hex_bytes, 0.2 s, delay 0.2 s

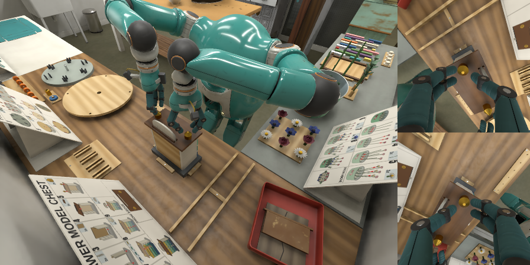R -142 431 488, 0 100 -1, 10 1 99, 25, tips 0 -22 145, 12 20 146, -12 20 147. L -30 432 392, 0 100 0, -95 0 -30, 25, tips 0 22 145, 12 -21 147, -12 -20 147. Base. Camera 668, 1 76 65, 100 -1 0

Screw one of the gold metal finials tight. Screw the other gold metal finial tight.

7F680582380F7F2257CD780080080080080080080080080080A7FC8297F57EC255CCE800800800800800800800800800800800800
